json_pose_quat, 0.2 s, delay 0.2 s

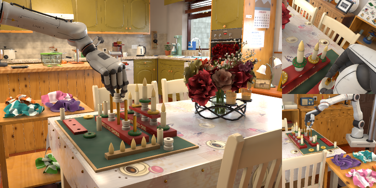R 693 235 945, 18 20 -96, 75 -66 1, 14, tips 21 41 176, 22 89 178, 9 63 89, -14 60 80, -31 59 73. Camera 695 -863 1136, 8 98 -18, 100 -9 -1
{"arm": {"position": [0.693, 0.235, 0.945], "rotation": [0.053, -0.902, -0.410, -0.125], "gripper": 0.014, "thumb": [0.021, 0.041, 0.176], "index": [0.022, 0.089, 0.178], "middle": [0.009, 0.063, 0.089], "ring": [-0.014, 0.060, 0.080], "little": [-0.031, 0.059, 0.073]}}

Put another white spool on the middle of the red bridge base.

{"arm": {"position": [0.693, 0.235, 0.885], "gripper": 0.000, "thumb": [0.023, 0.056, 0.172], "index": [0.024, 0.075, 0.174], "ring": [-0.015, 0.060, 0.080], "little": [-0.030, 0.059, 0.074]}}
